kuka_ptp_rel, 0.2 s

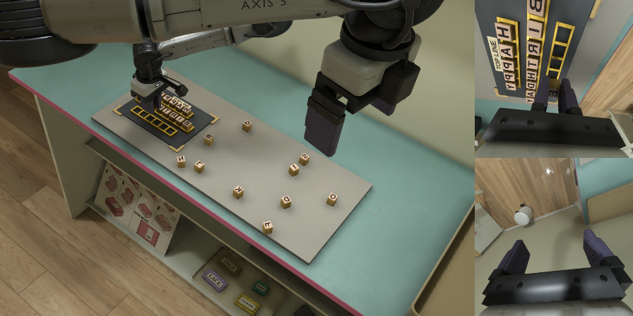R joints 113 4 -98 57 112 -97 53, 606 7 688, 0 0 -100, 0 100 0, 94. L joints 5 42 -124 113 -18 -75 -47, -117 208 86, 0 0 -100, 21 -98 0, 19. Torso joints 730. Base. Camera 825 -394 1082, -47 48 -74, 67 74 6

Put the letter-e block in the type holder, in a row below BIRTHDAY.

R: PTP_REL {A1 -0.02, A2 0.02, A3 0.00, A4 0.08, A5 0.01, A6 0.03, A7 0.06}
L: PTP_REL {A1 -0.18, A2 -1.03, A3 -0.08, A4 -2.77, A5 0.07, A6 1.55, A7 -0.34}
L: GRIP(0.0)
